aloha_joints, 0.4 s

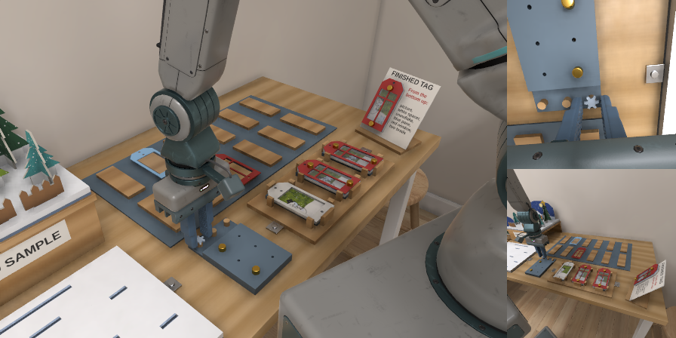R joints -34 39 -2 124 2 16 11, 402 216 27, 0 -1 -100, -33 94 -1, 22. Torso joints 561. Base. Camera -57 378 496, 71 -40 -58, -49 -87 1
[-0.591, 0.689, -0.029, 2.170, 0.041, 0.284, 0.190, 0.20, 0.561, 0.000, 0.000, 0.000]

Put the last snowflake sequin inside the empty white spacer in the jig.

[-0.589, 0.699, -0.027, 2.168, 0.039, 0.275, 0.186, 0.19, 0.561, 0.000, 0.000, 0.000]
